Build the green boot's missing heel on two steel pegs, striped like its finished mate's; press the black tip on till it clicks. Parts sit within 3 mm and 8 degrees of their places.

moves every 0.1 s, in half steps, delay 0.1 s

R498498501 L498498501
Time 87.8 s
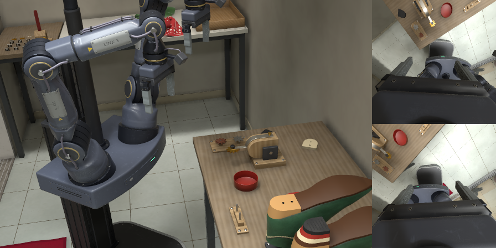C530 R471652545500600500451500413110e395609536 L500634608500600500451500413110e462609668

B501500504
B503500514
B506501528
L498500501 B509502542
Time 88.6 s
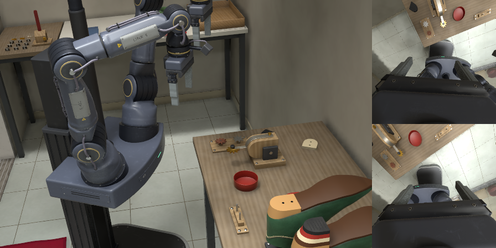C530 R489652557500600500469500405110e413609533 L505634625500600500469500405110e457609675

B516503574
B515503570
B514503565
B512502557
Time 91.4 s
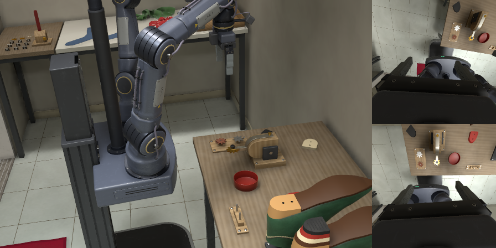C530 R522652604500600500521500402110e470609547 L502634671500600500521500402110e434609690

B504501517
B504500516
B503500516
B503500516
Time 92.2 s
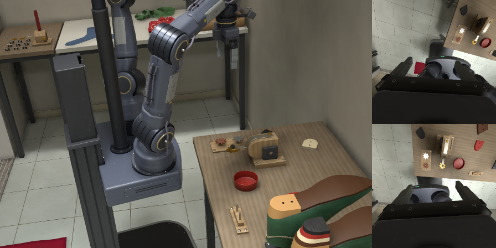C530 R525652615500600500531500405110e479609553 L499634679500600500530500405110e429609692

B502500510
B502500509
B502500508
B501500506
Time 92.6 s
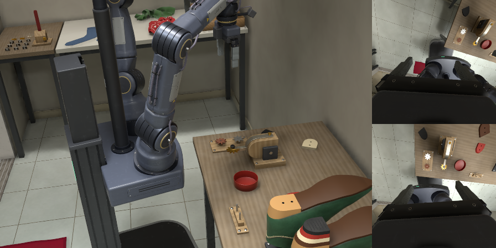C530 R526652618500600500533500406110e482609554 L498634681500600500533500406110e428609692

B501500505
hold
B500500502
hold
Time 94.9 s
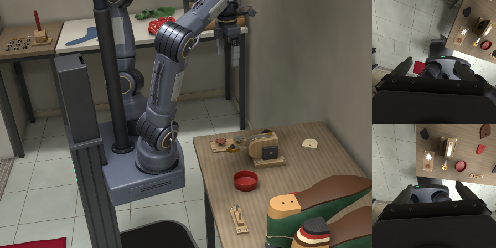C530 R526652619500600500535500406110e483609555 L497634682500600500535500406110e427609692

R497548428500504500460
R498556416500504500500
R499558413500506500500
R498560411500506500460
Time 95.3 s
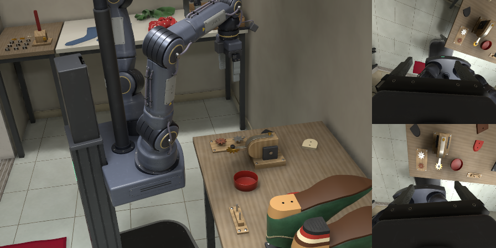C530 R526664602499600500531500405090e471610544 L497634682500600500534500406110e427609692

R497558414500506500460
R499558413499506498460
R498560411499506498468
R498560411500506500500
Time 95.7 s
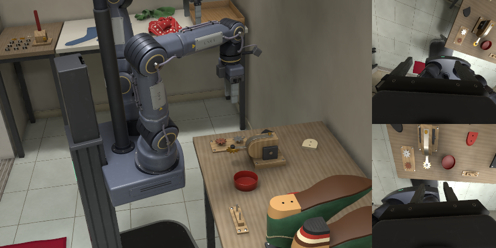C530 R526676586500600500527500404040e463612539 L497634682500600500535500406110e427609692

R499558413500506500500
R500560411499506498500
R499558413497506499500
R497558414498506501500
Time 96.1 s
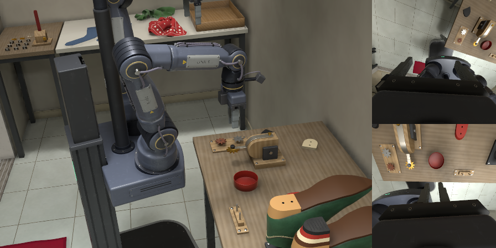C530 R525691564500600501522501403022e454613538 L497634682500600500535500406110e427609692

R499558413500506500500
R500558415499506498500
R500558415499506498500
R499560413500506500500
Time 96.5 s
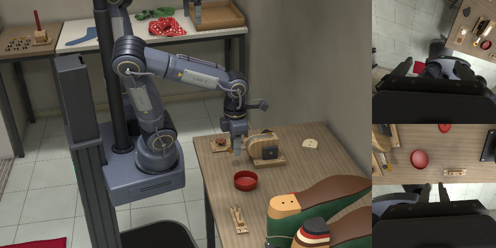C530 R525703547500600501519501402022e454612540 L497634682500600500535500406110e427609692

R499558413498506501500
R500558415497506499500
R500558420
R500558428499504498500
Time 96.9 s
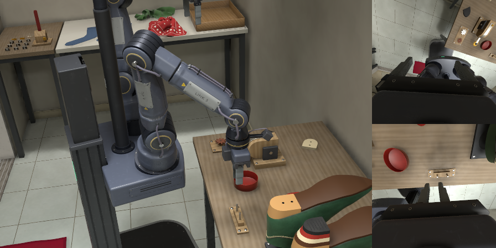C530 R525716528500600501514501401022e465610543 L497634682500600500535500406110e427609692

R501552453
R500542478
R498522492
R497506499
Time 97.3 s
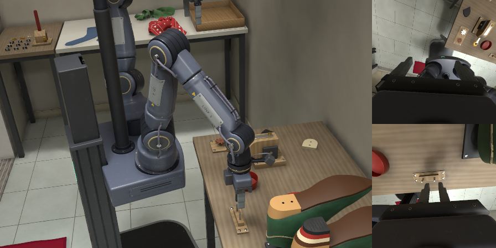C530 R525729517500600501512501401022e482611546 L497634682500600500535500406110e427609692

hold
hold
hold
hold
R497498504
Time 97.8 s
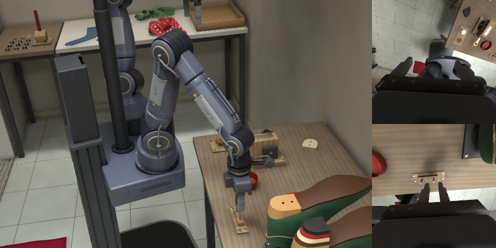C530 R525729517500600500512500401022e482611546 L497634682500600500535500406110e427609692

R497496504
hold
hold
hold
R500516500500502500500
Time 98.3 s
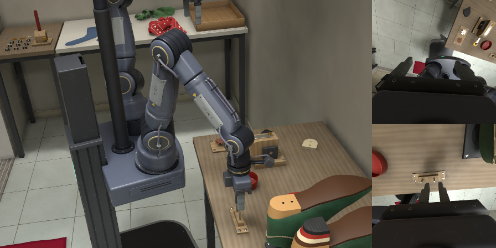C530 R525729517500600500512500401022e482611546 L497634682500600500535500406110e427609692

R500530500
R500534500
R497532499
R497528499
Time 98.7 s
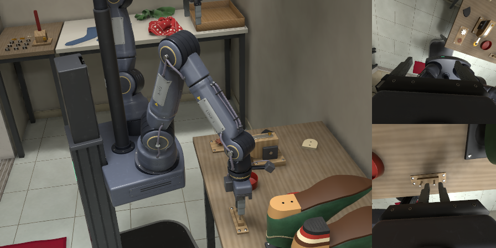C530 R525734517500600500512500401022e488613546 L497634682500600500535500406110e427609692

R498524501500500500500
R498512501
hold
hold
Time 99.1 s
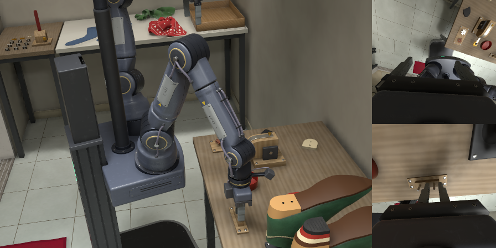C530 R525739517500600500511500401022e493615546 L497634682500600500535500406110e427609692

R498498501500500500478
hold
hold
hold
hold
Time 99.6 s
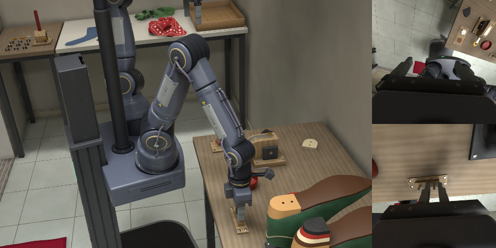C530 R525739517500600500511500401012e493615546 L497634682500600500535500406110e427609692

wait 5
R497498499
hold
hold
hold
R498476501
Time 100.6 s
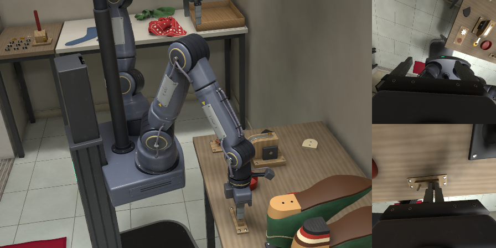C530 R525739517500600500511500401004e493615546 L497634682500600500535500406110e427609692

R499454498
R502442495
R510436488
R520426477
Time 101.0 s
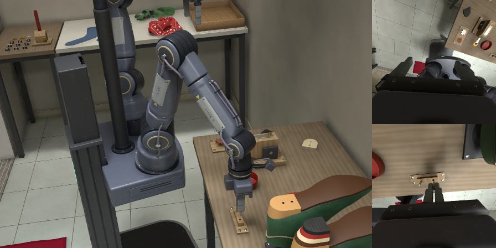C530 R526729516500600500511500401004e485612546 L497634682500600500535500406110e427609692

R527420469
R530418467
R532416466
R531418464
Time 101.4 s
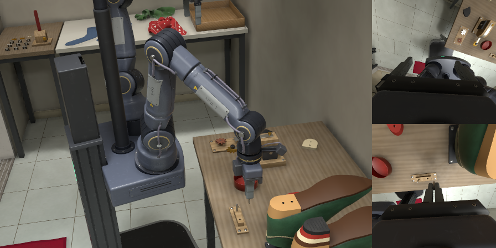C530 R533709508500600500511500401004e477610546 L497634682500600500535500406110e427609692

R533416463
R535418462
R538422459
R545432451
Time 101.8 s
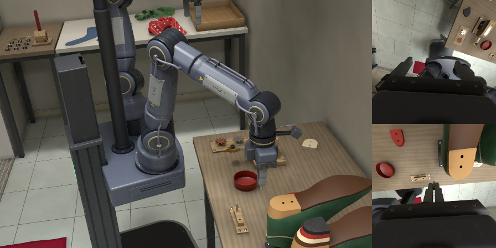C530 R540694501500600500511501401004e480611546 L497634682500600500535500406110e427609692

R550444444
R554472442
R553494440e592546487
R537516457
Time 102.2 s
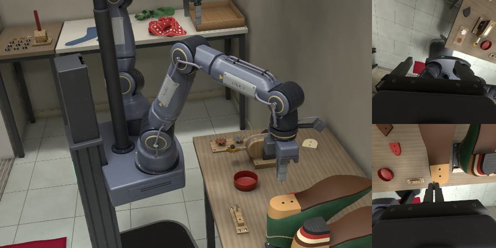C530 R551684489499600501511501401004e495616545 L497634682500600500535500406110e427609692

R519526479
R504518494
hold
hold
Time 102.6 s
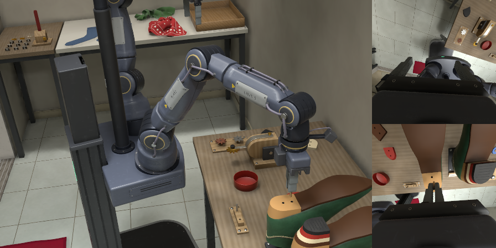C530 R555688484500600501511501401005e505622543 L497634682500600500535500406110e427609692

hold
R499500503
R500504504500498500500
R500506504
R500508504
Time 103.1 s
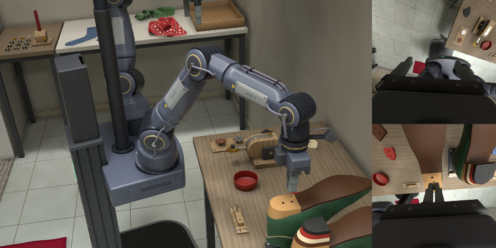C530 R555689484500600500512501401005e505622543 L497634682500600500535500406110e427609692

R500508504
R500508504
R500508504
R500508504500498500500
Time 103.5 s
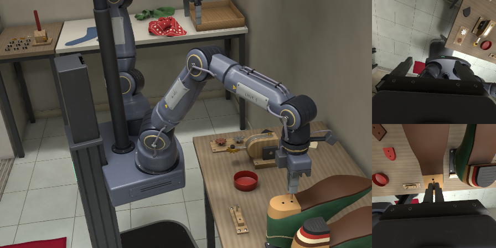C530 R556691485500600500512501401005e505622544 L497634682500600500535500406110e427609692

R500506504
R499506503
R499508503
R498510501
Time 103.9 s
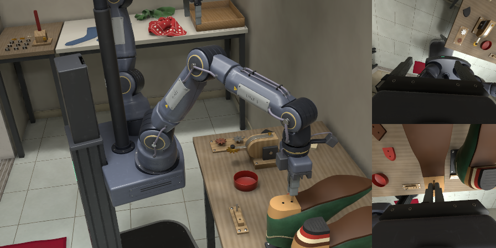C530 R556693486499600501513501401005e506622544 L497634682500600500535500406110e427609692

R496508502
R496508502
R498506501
hold
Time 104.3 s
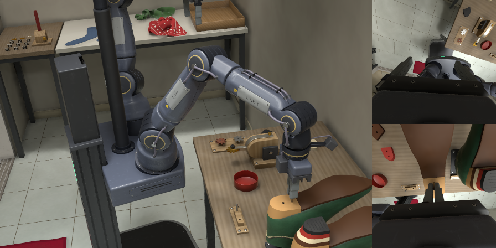C530 R556695486499600500513500401005e506622544 L497634682500600500535500406110e427609692

hold
hold
R496498500500500500517
hold
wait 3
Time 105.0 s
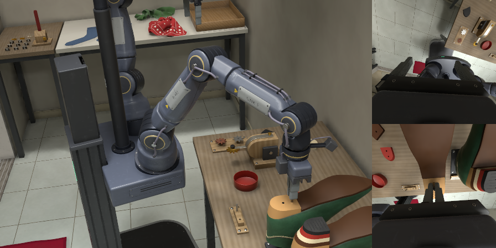C530 R556696486499600501513501401011e506622544 L497634682500600500535500406110e427609692

hold
R498494501
R498472501
R496448504
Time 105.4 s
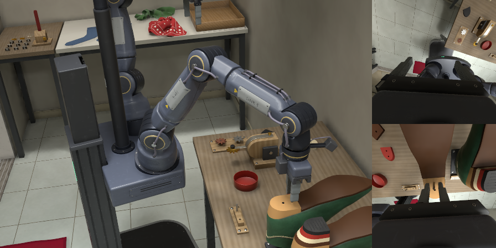C530 R556695486499600501513501401022e506622544 L497634682500600500535500406110e427609692

R483438520499500498500
R470442538
R457482553
R452528560
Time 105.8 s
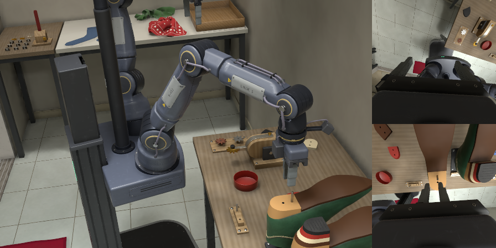C530 R553684490500600500513500401022e499617546 L497634682500600500535500406110e427609692

R451554563
R451562563
R453562557
R454562556
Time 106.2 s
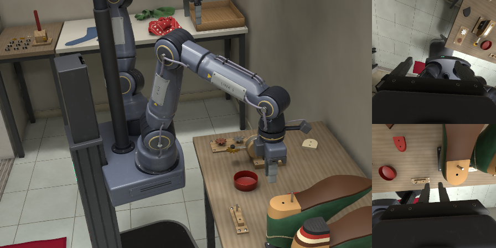C530 R543694503500600500513500401022e483611547 L497634682500600500535500406110e427609692

R454566556
R454566556
R453566557
R454566556
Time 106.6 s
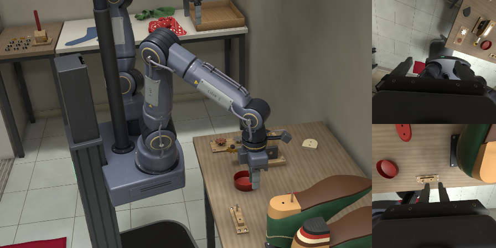C530 R534709516500600500513500401022e473610545 L497634682500600500535500406110e427609692

R460562549
R465560542
R478552527
R488540513
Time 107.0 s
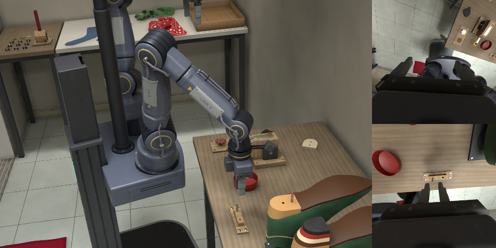C530 R525725528500600500513500401022e474610545 L497634682500600500535500406110e427609692

R497520504
R498506501
hold
hold
